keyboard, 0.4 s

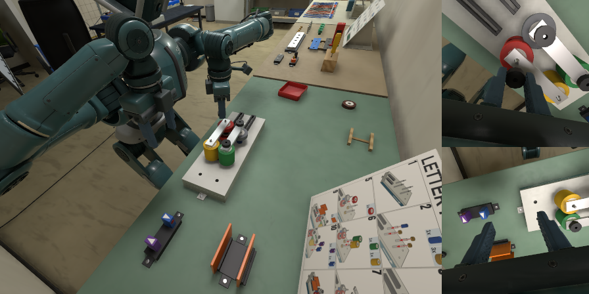R -154 300 361, 0 100 1, 43 -1 90, 62. L -14 383 560, 0 100 0, 7 0 -100, 26. Base. Camera 542, -3 70 71, 100 5 0

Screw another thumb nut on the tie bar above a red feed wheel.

L> d9 f11 w1 x26
